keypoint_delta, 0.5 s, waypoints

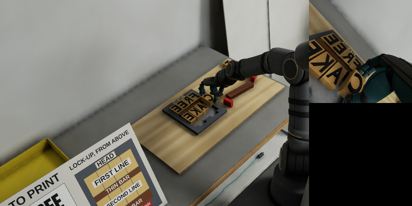R 119 1013 1136, -4 100 5, -67 -6 74, 45, tips 12 9 105, 18 66 105, 3 66 105. Base. Camera 1082, -6 67 74, 100 9 0

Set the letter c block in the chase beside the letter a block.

R496512500490499510510501489t501515499i500491499m500494499 B500500500
